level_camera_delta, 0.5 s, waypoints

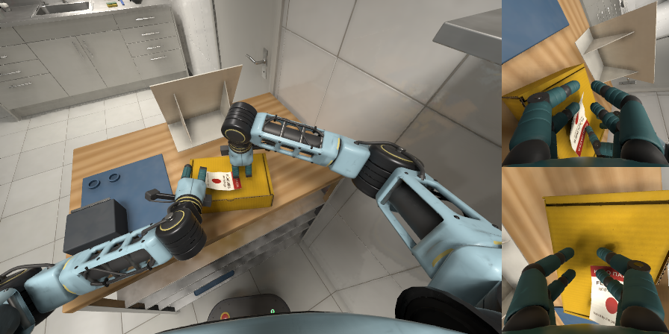R -31 482 381, -4 97 24, 11 25 -96, 30, tips 19 -23 131, 19 24 131, -19 24 131, -19 -23 131. L -158 442 309, -17 46 87, 26 -83 49, 14, tips 19 15 131, 19 -15 131, -19 -16 131, -19 15 131. Base. Head -6 52. Camera 1482, 0 79 62, 100 0 0

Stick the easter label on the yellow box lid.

R501503500500500499502t500500500i500502500m500503501r500500500 L488501496500499499499t500500500i500500500m500501500r500501500 B500500500
